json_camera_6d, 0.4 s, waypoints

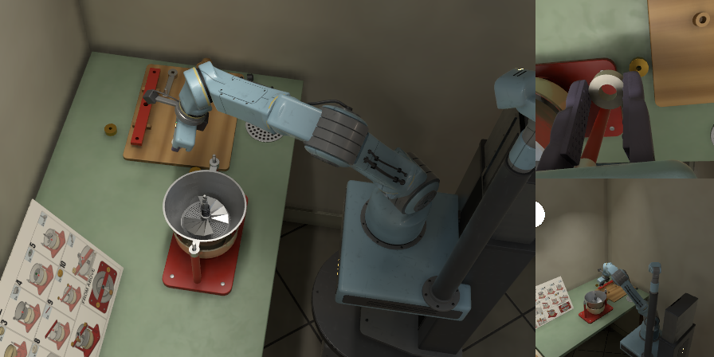R -206 -98 1610, -39 49 78, 4 -84 55, 26. Base. Camera 1473, 4 -55 -84
{"arm": {"position": [-0.206, -0.098, 1.610], "rotation": [-0.921, -0.243, -0.303, 0.041, -0.837, 0.546], "gripper": 0.026}, "base": [0.000, 0.000, 0.000]}

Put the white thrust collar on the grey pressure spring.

{"arm": {"position": [-0.143, -0.008, 1.489], "rotation": [-0.920, -0.168, -0.355, -0.056, -0.838, 0.543], "gripper": 0.000}, "base": [0.000, 0.000, 0.000]}
